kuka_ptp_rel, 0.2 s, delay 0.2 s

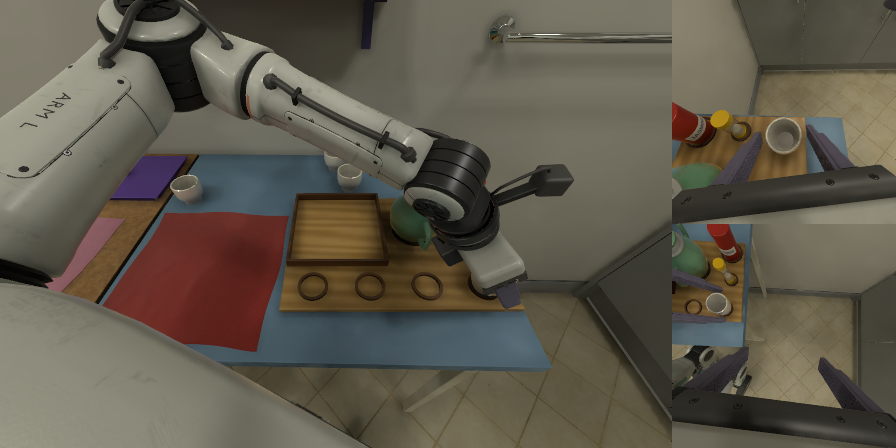R joints 126 77 -96 118 105 -98 26, 395 -339 959, 24 7 -97, 30 -95 0, 128. L joints 104 16 -106 110 73 -47 48, 444 -111 829, 32 -49 -81, -83 -55 0, 81. Torso joints 220. Base. Camera 142 32 1188, 62 27 -74, 41 -91 0

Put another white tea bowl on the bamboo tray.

R: PTP_REL {A1 0.10, A2 -0.12, A3 0.08, A4 -0.15, A5 0.12, A6 -0.15, A7 0.00}
L: PTP_REL {A1 4.97, A2 2.72, A3 1.82, A4 3.74, A5 3.12, A6 -3.38, A7 4.45}
SET_torso({t1 -1.3})
